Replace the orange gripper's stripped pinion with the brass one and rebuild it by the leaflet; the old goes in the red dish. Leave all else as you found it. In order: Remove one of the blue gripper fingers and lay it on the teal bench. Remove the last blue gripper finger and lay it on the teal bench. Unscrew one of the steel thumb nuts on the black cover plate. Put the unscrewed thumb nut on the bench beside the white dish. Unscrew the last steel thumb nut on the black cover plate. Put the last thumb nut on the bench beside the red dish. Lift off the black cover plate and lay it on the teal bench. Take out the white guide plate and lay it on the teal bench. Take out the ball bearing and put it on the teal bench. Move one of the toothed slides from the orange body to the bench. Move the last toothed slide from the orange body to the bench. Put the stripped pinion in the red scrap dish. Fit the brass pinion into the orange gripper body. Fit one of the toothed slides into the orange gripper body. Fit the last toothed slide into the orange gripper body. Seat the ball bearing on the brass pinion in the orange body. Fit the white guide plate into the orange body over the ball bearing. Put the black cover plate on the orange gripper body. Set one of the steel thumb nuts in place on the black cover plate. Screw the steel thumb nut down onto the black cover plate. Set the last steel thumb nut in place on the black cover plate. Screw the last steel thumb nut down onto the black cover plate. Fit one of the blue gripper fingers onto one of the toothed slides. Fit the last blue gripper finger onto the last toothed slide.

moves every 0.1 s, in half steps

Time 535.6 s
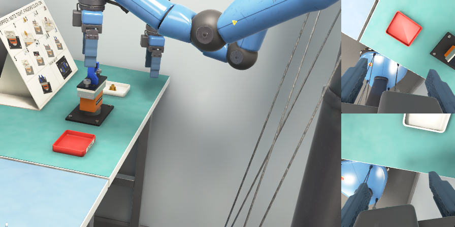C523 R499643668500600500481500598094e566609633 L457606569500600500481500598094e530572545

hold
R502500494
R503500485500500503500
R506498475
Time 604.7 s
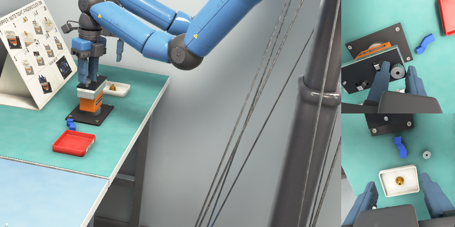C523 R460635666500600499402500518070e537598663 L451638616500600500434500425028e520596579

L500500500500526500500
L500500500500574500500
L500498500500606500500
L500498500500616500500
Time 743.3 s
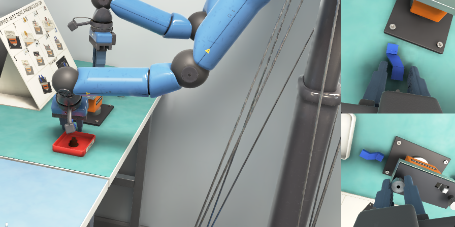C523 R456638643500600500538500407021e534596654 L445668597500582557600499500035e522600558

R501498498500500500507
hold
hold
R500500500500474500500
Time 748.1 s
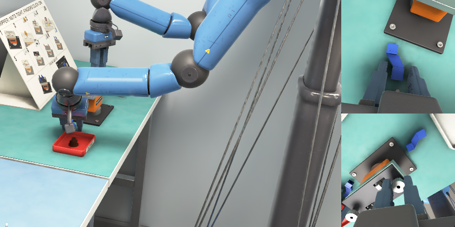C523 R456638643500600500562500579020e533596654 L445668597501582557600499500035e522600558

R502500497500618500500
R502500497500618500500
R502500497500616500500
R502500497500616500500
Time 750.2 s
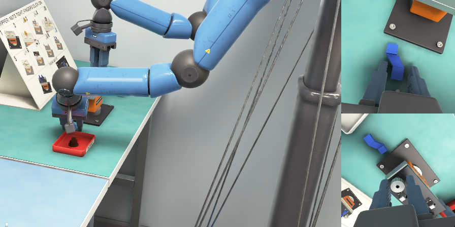C523 R456639642500600500583500444027e534596654 L445668597500582557600500500035e522600558

R500498500500384500500
R500498500500382500500
R500498500500382500500
R502500501500384500500
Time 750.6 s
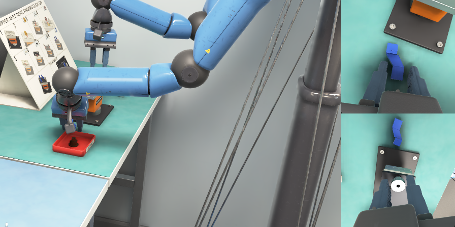C523 R456638642500600500598500519027e534596654 L445668597500582557600500500035e522600558

R502500501500384500500
R500500500500382500500
R500500500500384500500
R500498500500384500500
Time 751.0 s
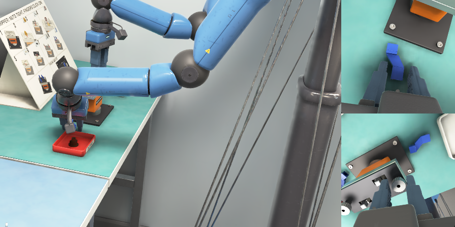C523 R456639642500600500536500593027e534596654 L445668597500582557600500500035e522600558

R500498500501384498500
R500500500501384498500
R500500500500382500500
R500500500500382500500
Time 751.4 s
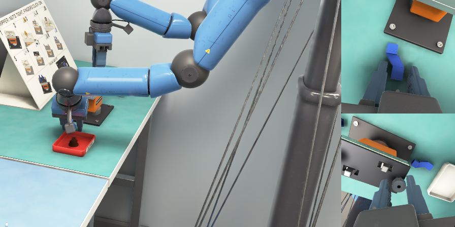C523 R456639642500600500450500586027e534596654 L445668597500582557600500500035e522600558

R502500501500384500500
R502498501500384500500
R500498500500382500500
R500500500500382500500
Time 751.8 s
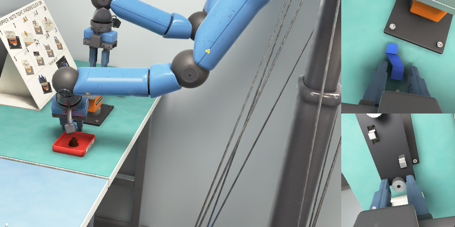C523 R456638643500600500403500526027e534596654 L445668597500582557600500500035e522600558

R500500500500384500500
R500500500500392500500
R501498498500432500500
hold
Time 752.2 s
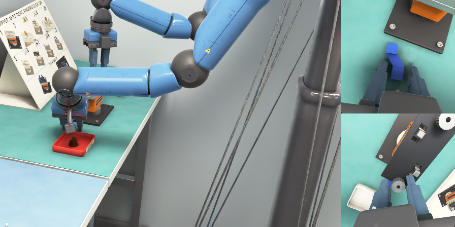C523 R456639642500600500415500447027e534596654 L445668597500582557600500500035e522600558

hold
R500500500
R500500500500500500473
hold
hold
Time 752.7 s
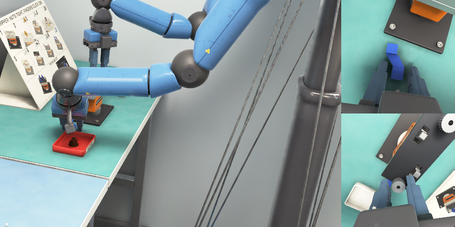C523 R456639642500600500418500443027e534596654 L445668597500582557600500500035e522600558

hold
hold
hold
R500500500500508500500
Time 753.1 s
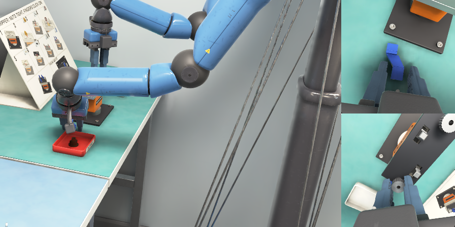C523 R456639642500600500417500444021e534596654 L445668597500582557600500500035e522600558

R500500500500550500500
R500500500500594500500
R500500500500614500500
R502500501502616501500
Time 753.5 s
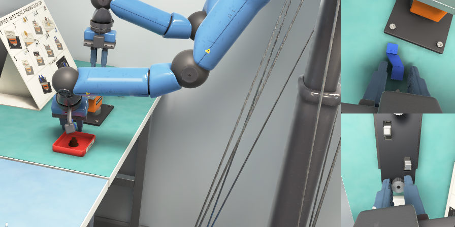C523 R456639642500600500400500500021e534596654 L445668597500582557600500500035e522600558

R502500501502616501500
R502500501500618500500
R502500501499618502500
R503500500500616500500
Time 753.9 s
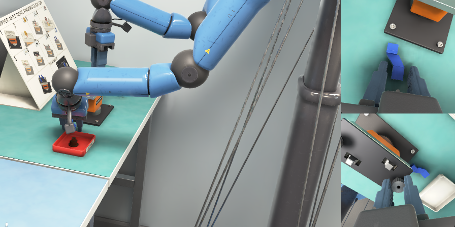C523 R456639642500600500437500578021e534596654 L445668597501582557600499500035e522600558

R503500500500616500500
R503500500500612500500
R503500500500584500500
R503500500500554500500
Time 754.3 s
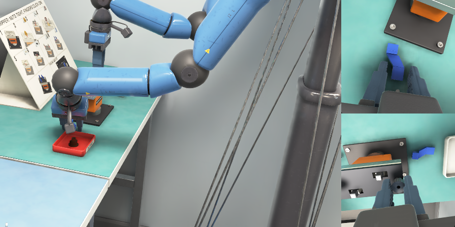C523 R456639643500600500511500599021e534596654 L445668597501582557600499500035e522600558

R503500500500542500500
R503500500500538500500
R504500498500538500500
R504500498500544500500
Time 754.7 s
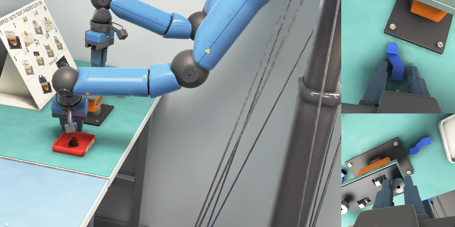C523 R456639643500600500545500589021e534596654 L445668597501582557600499500035e522600558

R504500498498570499500
R504500498498594499500
R504500498500580500500
R502500497500554500500
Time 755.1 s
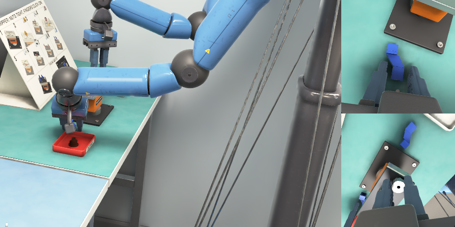C523 R456639643500600500587500550021e534596654 L445668597501582557600499500035e522600558

R502500497500542500500
R502500497498538499500
R502500497498538499500
R502500497500544500500
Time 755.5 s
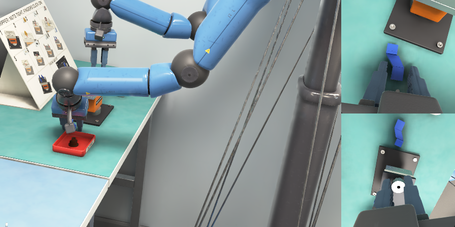C523 R456639643500600500598500521021e534596654 L445668597500582557600500500035e522600558

R502500497500572500500
R502500497500596500500
R502500497499580502500
R502500497499554502500
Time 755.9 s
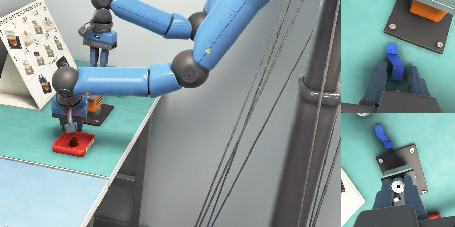C523 R456639642499600500593501464020e534596654 L445668597500582557600499500035e522600558

R501500498498542499500
R500498500500496500500
hold
hold
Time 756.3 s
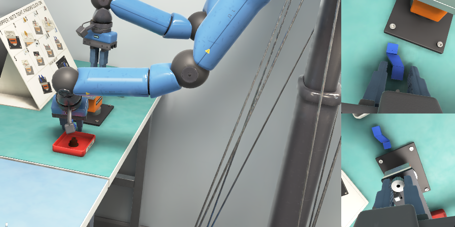C523 R456639642500600500592500461020e534596654 L445668597500582557600500500035e522600558

hold
hold
R502500501500544500500
R502500501500588500500
R502500501500602500500
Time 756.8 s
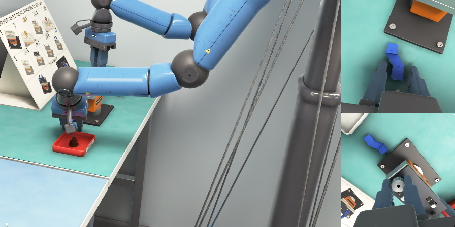C523 R456639642500600500568500427020e534596654 L445668597500582557600500500035e522600558

R503500500500598500500
R501500498500562500500
R501500498500522500500
R500500500500506500500
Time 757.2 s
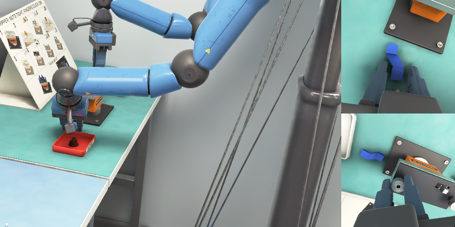C523 R456639643500600500538500407021e534596654 L445668597500582557600500500035e522600558

hold
R500500500500502500513 L500500500500500500466
hold
hold
hold
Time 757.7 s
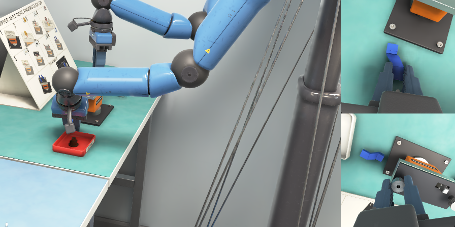C523 R456639643500600500537500407022e534596654 L445668597500582557600499500018e522600558

hold
hold
R501498498 L500496500
R503492500 L500482500
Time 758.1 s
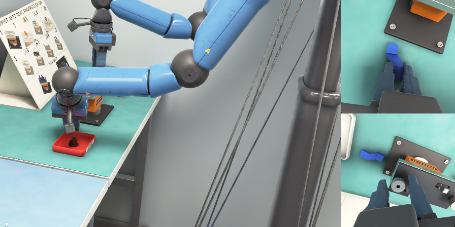C523 R456639642500600500537500407034e534596654 L445668597500582557600500500017e522600558

R502484501500494500500 L503466500500496497500
R500478510496470502500 L503446502504474481500
R500476517492442504500 L503430507506452460500
R501486527490420508500 L501422508505438447500
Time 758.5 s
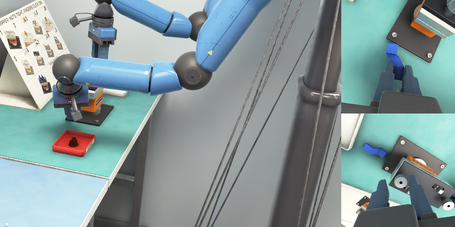C523 R456634644498600497557498418034e534596656 L446657597501581559597484519017e524601558

R500500534490408510500 L502422514506428439500
R502510536490402515500 L505428518507426434500
R502514533490400518500 L506432519505426433500
R501516527492400519500 L507434522505426430500
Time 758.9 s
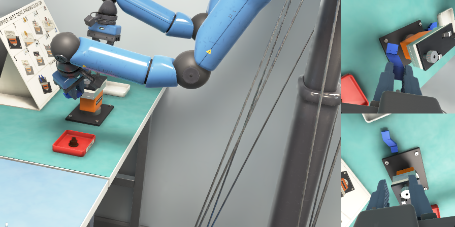C523 R456636652494599486597503478034e537598661 L446640601505577564555444562017e523601558

R500516524494402523500 L507438525505426430500
R500518522494402525500 L509440528503428429500
R501520520495402528500 L512442532503430426500
R501522520495404531500 L511446537501432425500
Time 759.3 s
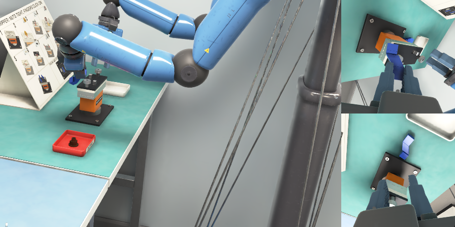C523 R456640657490596475584522549034e540600665 L448627607508571570480432571017e522600559

R502524518497406532500 L511450544499434424500
R500524517499406536500 L514460554499434421500
R500526514500406539500 L516478557499436424500
R499528512501406540500 L515514549499442428500
